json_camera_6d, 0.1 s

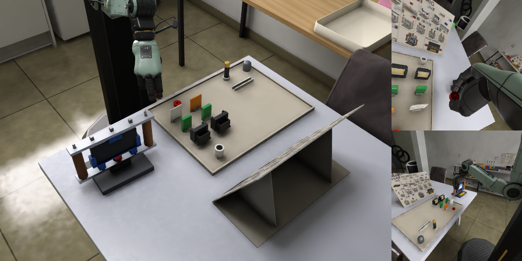R -131 -128 1302, 0 70 72, 9 72 -69, 20, tips 20 36 148, 31 76 150, 8 76 150, -13 51 67. Base. Camera 1778, 1 -70 -71
{"arm": {"position": [-0.131, -0.128, 1.302], "rotation": [0.996, -0.063, 0.059, 0.086, 0.716, -0.692], "gripper": 0.020, "thumb": [0.020, 0.036, 0.148], "index": [0.031, 0.076, 0.150], "middle": [0.008, 0.076, 0.150], "ring": [-0.013, 0.051, 0.067]}, "base": [0.000, 0.000, 0.000]}

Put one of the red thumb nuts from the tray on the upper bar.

{"arm": {"position": [-0.136, -0.123, 1.270], "rotation": [0.969, -0.172, 0.177, 0.247, 0.692, -0.679], "gripper": 0.006, "thumb": [0.021, 0.045, 0.146], "index": [0.030, 0.072, 0.149], "middle": [0.008, 0.072, 0.148], "ring": [-0.013, 0.051, 0.067]}, "base": [0.000, 0.000, 0.000]}
